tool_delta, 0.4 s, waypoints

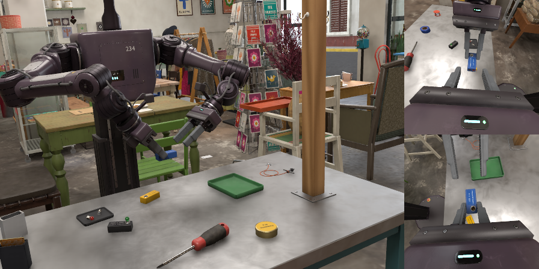R -145 337 1116, 53 79 32, 52 0 -85, 24. L -79 312 1156, -70 57 -43, -52 0 85, 50. Camera 1337, -2 25 97, 100 7 0

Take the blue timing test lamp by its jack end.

R500500500500500500476 L501502544500499500494
